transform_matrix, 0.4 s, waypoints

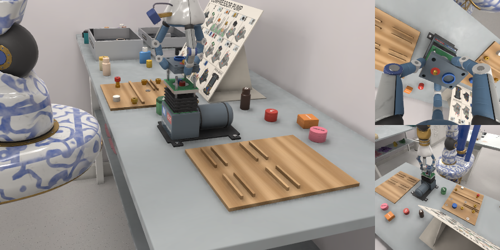R 418 3 176, 1 1 -100, -1 100 1, 60, tips 0 -35 146, 34 20 146, -34 20 147. Base. Camera 167 -825 406, 28 87 -40, 96 -29 3
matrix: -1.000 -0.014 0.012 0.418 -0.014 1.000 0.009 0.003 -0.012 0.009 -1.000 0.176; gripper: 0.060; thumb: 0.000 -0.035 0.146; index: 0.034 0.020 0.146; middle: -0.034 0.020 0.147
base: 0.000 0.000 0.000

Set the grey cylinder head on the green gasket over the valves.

matrix: -1.000 -0.020 0.008 0.418 -0.020 1.000 0.013 0.003 -0.008 0.013 -1.000 0.168; gripper: 0.045; thumb: 0.000 -0.027 0.144; index: 0.014 0.015 0.140; middle: -0.014 0.015 0.141
base: 0.000 0.000 -0.001
